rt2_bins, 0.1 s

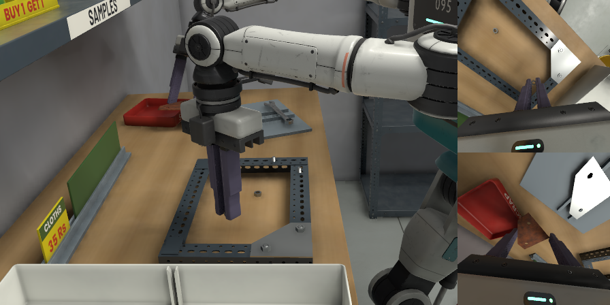R 585 -416 68, 36 23 -90, -53 84 0, 86. L 578 148 76, 0 1 -100, -52 85 1, 12. Base. Camera 677 832 478, -14 -90 -41, -98 19 -7

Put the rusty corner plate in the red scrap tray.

0 136 110 126 129 126 111 104 128 128 128 128 128 128 255 128 128 128
